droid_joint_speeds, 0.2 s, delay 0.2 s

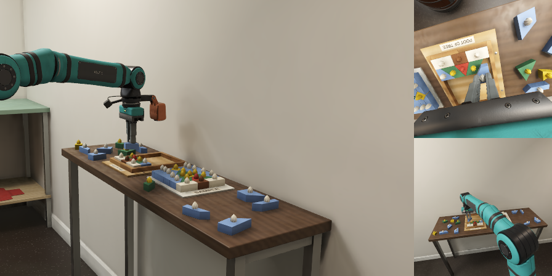R joints -37 17 81 0 82 24, 675 461 93, 1 0 -100, -23 97 0, 14. Camera 312 -1240 437, 35 92 -19, 93 -36 3

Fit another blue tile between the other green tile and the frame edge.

[-0.01, 0.00, -0.01, 0.00, 0.00, 0.01, 0.94]
